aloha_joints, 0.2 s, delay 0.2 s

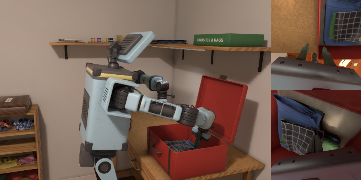R joints 83 29 -96 67 -80 72 3, 512 -169 110, -15 24 -96, 50 -82 -28, 2. L joints 98 30 -94 111 89 -86 68, 384 92 250, 0 -1 -100, -22 -98 1, 45. Torso joints 517. Base. Camera -309 -1365 767, 31 93 -21, 95 -32 2
[1.708, 0.522, -1.639, 1.938, 1.557, -1.500, 1.194, 0.41, 1.454, 0.499, -1.673, 1.172, -1.391, 1.261, 0.058, 0.01, 0.517, 0.000, 0.000, 0.000]

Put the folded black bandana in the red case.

[1.708, 0.523, -1.640, 1.939, 1.557, -1.500, 1.195, 0.41, 1.406, 0.499, -1.606, 1.049, -1.262, 1.319, -0.101, 0.01, 0.517, 0.000, 0.000, 0.000]
